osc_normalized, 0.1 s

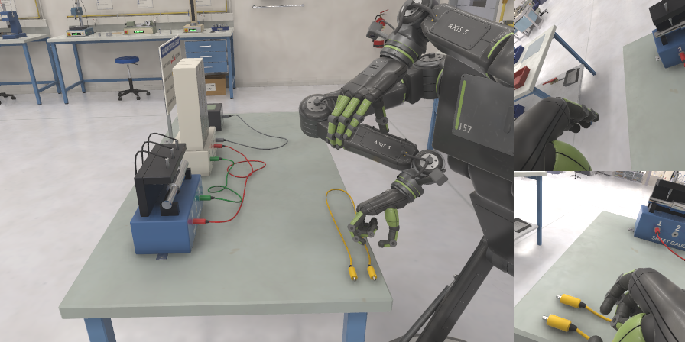R 372 -8 915, 34 33 -88, 88 -44 18, 15, tips 17 26 106, 17 68 108, 6 44 74, -10 40 66, -21 39 59. L 427 -10 1188, 0 0 -100, -100 0 0, 96, tips 15 12 123, 21 -106 124, 4 -106 125, -13 -107 122, -28 -104 102. Base. Camera 885 579 1446, -36 -84 -41, -91 40 -3

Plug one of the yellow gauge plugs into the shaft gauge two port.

[0.040, 0.059, -0.033, 0.007, 0.011, 0.036, 0.70, 0.000, 0.000, 0.000, 0.000, 0.000, 0.000, 0.000, 0.000, 0.000, 0.000, 0.000, 0.000, 0.000, 0.000, 0.000, 0.000, 0.000, 0.000, 0.000, 0.000, 0.000, -1.00, 0.000, 0.000, 0.000, 0.000, 0.000, 0.000, 0.000, 0.000, 0.000, 0.000, 0.000, 0.000, 0.000, 0.000, 0.000, 0.000, 0.000, 0.000]
